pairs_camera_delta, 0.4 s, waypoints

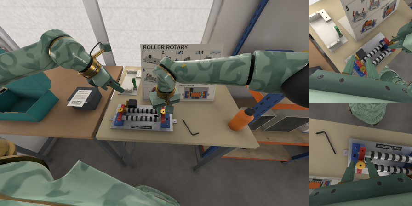R 41 41 499, 1 64 77, -95 24 -19, 33. L -151 -67 465, 41 35 84, 58 61 -54, 32. Base. Head 20 49. Camera 488, 0 -65 -76

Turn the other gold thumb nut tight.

R: position x=-1 y=+1 z=+0 rotation rx=+0.0 ry=+11.5 rz=+13.6 grip=-33 | L: position x=+0 y=+0 z=+0 rotation rx=+0.1 ry=+0.0 rz=-0.1 | base forward=+0 left=+0 turn_left=+0.0 | head pan=-0.1 tilt=+0.0
